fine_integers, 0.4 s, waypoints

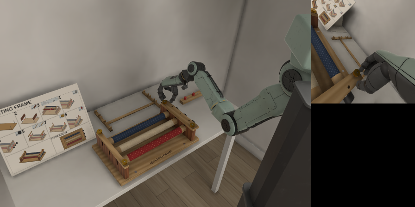R 588 387 947, 1 4 -100, 41 91 4, 30, tips 20 32 149, 31 82 150, 8 81 150, -13 48 80. Base. Camera -599 398 1871, 77 3 -63, 8 -100 4
58761,38721,94689,6632,30684,627,3017,1967,3196,14870,3125,8190,15037,795,8056,14965,-1328,4826,7979,0,0,0

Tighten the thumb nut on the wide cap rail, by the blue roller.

56881,39921,94717,6690,30636,620,2910,1989,3227,14870,3052,7986,14994,795,7956,14965,-1329,4793,7897,26,0,-21
